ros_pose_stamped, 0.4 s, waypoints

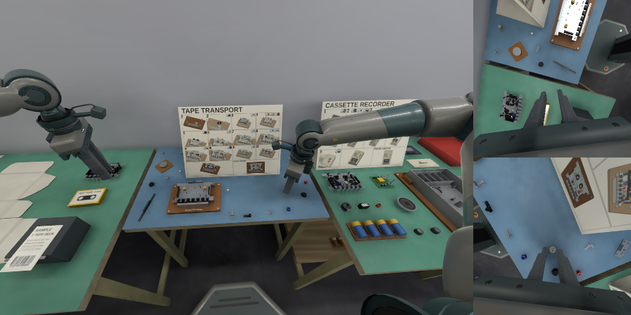R 489 -238 30, 0 0 -100, 82 -57 0, 26. L 497 392 170, 0 0 -100, -92 -40 0, 29. Base. Camera 136 -5 559, 71 -5 -70, -7 -100 0
right_pose: {position: {x: 0.4888, y: -0.2382, z: 0.0299}, orientation: {x: -0.886, y: -0.464, z: 0.001, w: 0.000}}
right_gripper: {position: 0.0258}
left_pose: {position: {x: 0.4968, y: 0.3918, z: 0.1702}, orientation: {x: 0.836, y: -0.549, z: -0.001, w: 0.001}}
left_gripper: {position: 0.0288}
base: {forward: 0.0000, left: 0.0000, turn_left: 0.000}

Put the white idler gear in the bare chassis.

right_pose: {position: {x: 0.4910, y: -0.2367, z: 0.0174}, orientation: {x: -0.886, y: -0.464, z: 0.000, w: 0.000}}
right_gripper: {position: 0.0198}
left_pose: {position: {x: 0.4967, y: 0.3917, z: 0.1703}, orientation: {x: 0.836, y: -0.549, z: -0.001, w: 0.001}}
